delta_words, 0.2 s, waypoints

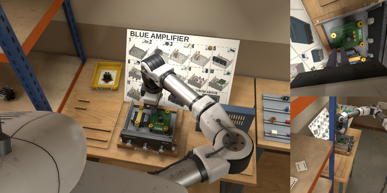R -3 873 658, 0 100 1, -26 1 -96, 13. Base. Camera 961, -3 77 63, 100 4 0

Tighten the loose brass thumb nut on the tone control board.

R right 1 near 1 cw 29 close 6 B500500500
